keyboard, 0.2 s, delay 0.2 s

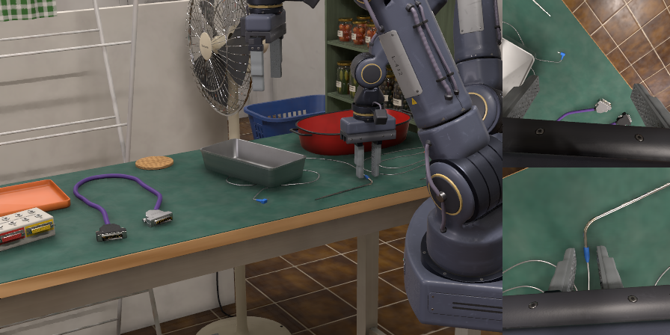R 235 578 1737, 0 100 0, -97 0 -25, 24. L 20 321 1533, 0 100 0, -29 0 -96, 110. Camera 596, -1 31 95, 100 3 0

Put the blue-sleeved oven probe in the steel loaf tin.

R> x24
